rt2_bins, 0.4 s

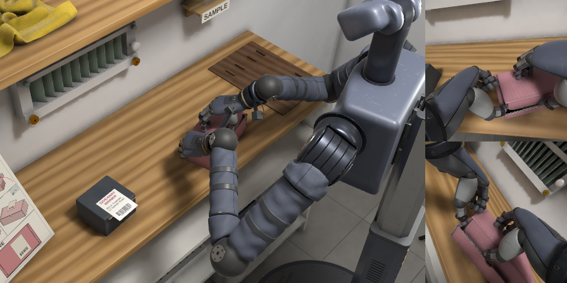R 459 -2 953, 16 8 -98, 90 39 18, 55, tips 17 10 125, 21 81 125, 4 79 125, -12 73 122, -28 75 109. L 462 76 939, 4 -48 -88, -99 -14 3, 46, tips 16 -16 124, 21 -78 125, 4 -78 125, -13 -78 122, -27 -80 109. Base. Camera -165 1223 2268, 33 -63 -70, -87 -50 5

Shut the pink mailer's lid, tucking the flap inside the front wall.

0 128 128 128 128 129 129 147 128 128 128 128 128 128 128 128 128 128 128 128 128 128 128 128 128 128 128 128 128 135 128 128 128 128 129 128 128 128 128 128 128 128 128 128 128 128 128 128
